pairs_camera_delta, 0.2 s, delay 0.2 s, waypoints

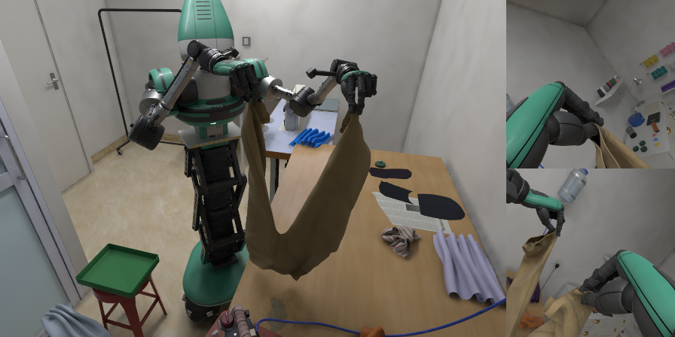R 4 -190 845, 43 90 8, 59 -21 -78, 0, tips 14 40 126, 23 51 126, 7 52 127, -10 43 56, -22 42 51. L 256 -147 777, 0 95 -31, 0 31 95, 0, tips 15 -42 125, 26 -48 125, 6 -48 126, -11 -43 56, -22 -41 51. Base. Camera 1731, -1 -86 -51

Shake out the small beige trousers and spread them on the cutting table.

R: position x=+2 y=+0 z=+0 rotation rx=-0.5 ry=-0.1 rz=-0.7 thumb thumb_x=+5 thumb_y=+35 thumb_z=-18 index index_x=-4 index_y=-17 index_z=-8 middle middle_x=-2 middle_y=-19 middle_z=-12 ring ring_x=+0 ring_y=+0 ring_z=+0 little little_x=+1 little_y=-1 little_z=+1 | L: position x=+2 y=+3 z=-4 rotation rx=-0.4 ry=+0.1 rz=+0.0 grip=+1 thumb thumb_x=+4 thumb_y=-34 thumb_z=-17 index index_x=-7 index_y=+15 index_z=-7 middle middle_x=-2 middle_y=+16 middle_z=-11 ring ring_x=+0 ring_y=+0 ring_z=+0 little little_x=+0 little_y=+0 little_z=+0 | base forward=+0 left=+0 turn_left=+0.0
